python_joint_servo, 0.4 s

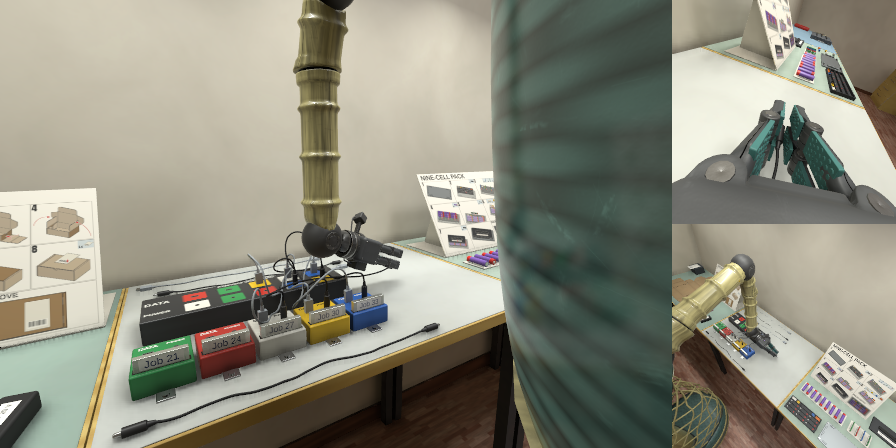R joints 107 8 -2 107 -85 -68 0, 560 -504 850, -20 -90 -37, -98 22 0, 10. Torso joints 755. Base. Camera 153 178 1096, 65 -74 -20, -75 -66 -2
arm.servo_j([1.866, 0.134, -0.036, 1.869, -1.490, -1.192, 0.007])
arm.gripper.move(0.010)
torso.move(0.755)
base.move(0.000, 0.000, 0.000)

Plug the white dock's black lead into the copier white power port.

arm.servo_j([2.048, 0.138, -0.031, 2.003, -1.514, -1.178, -0.039])
arm.gripper.move(0.000)
torso.move(0.754)
